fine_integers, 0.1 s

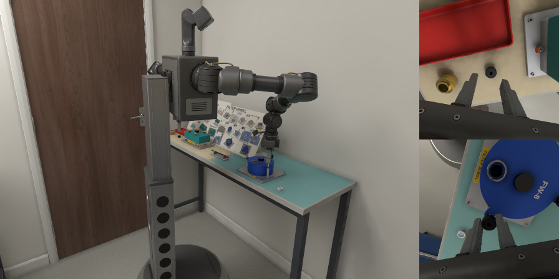R 428 -160 110, -1 0 -100, 62 79 -1, 24. L 166 702 66, 0 1 -100, -15 -99 -1, 39. Base. Camera -314 -1297 639, 33 89 -30, 94 -34 1
42802,-15955,10996,-10266,-29631,81,2380,16642,70151,6647,-31253,2353,-15,3945,0,0,0

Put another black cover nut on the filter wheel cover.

42812,-15934,10588,-10267,-29631,79,1397,16639,70157,6636,-31255,2353,-14,3945,18,0,-2
